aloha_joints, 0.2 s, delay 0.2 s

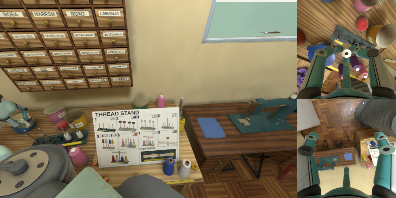R joints 155 56 -114 102 -110 148 77, 336 -336 1405, 0 0 -100, 0 100 0, 142, tips 0 -82 147, 71 41 147, -71 41 147. L joints 80 125 -95 79 -103 78 -54, 61 787 1061, 15 14 -98, 95 24 18, 21, tips 0 18 146, 16 -9 146, -15 -9 146. Torso joints 492. Base. Camera 92 50 1537, 63 43 -65, 57 -82 0
[1.391, 2.177, -1.660, 1.384, -1.799, 1.359, -0.941, 0.15, 0.000, 0.018, 0.146, 0.016, -0.009, 0.146, -0.015, -0.009, 0.146, 2.698, 0.978, -1.995, 1.787, -1.914, 2.588, 1.338, 1.00, 0.000, -0.082, 0.147, 0.071, 0.041, 0.147, -0.071, 0.041, 0.147, 0.492, 0.000, 0.000, 0.000]

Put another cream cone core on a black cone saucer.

[1.459, 2.139, -1.774, 1.231, -1.745, 1.300, -1.053, 0.04, 0.000, 0.012, 0.143, 0.007, -0.004, 0.141, -0.005, -0.003, 0.141, 2.698, 0.979, -1.996, 1.786, -1.915, 2.589, 1.336, 1.00, 0.000, -0.082, 0.147, 0.071, 0.041, 0.147, -0.071, 0.041, 0.147, 0.492, 0.000, 0.000, 0.000]
